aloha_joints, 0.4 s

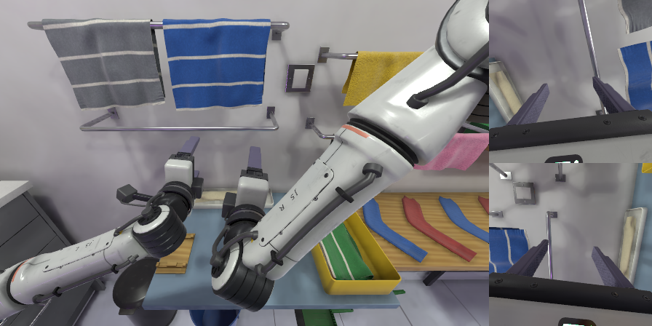R joints 126 -7 -130 120 38 -97 62, 534 -18 322, 99 -7 -9, -8 14 -99, 95. L joints 53 36 -65 123 -17 -81 -25, 605 140 317, 100 4 -7, 7 -13 99, 95. Torso joints 384. Base. Head 0 32. Camera 160 0 575, 85 0 -53, 0 -100 0
[0.924, 0.626, -1.129, 2.148, -0.305, -1.410, -0.441, 0.74, 2.200, -0.126, -2.266, 2.100, 0.664, -1.692, 1.079, 0.74, 0.384, 0.000, 0.000, 0.000, -0.001, 0.557]

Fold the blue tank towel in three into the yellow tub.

[0.966, 0.455, -1.150, 2.089, -0.574, -1.596, -0.388, 0.74, 2.329, -0.039, -2.422, 2.177, 0.361, -1.637, 1.076, 0.74, 0.383, 0.000, 0.000, 0.000, -0.001, 0.557]
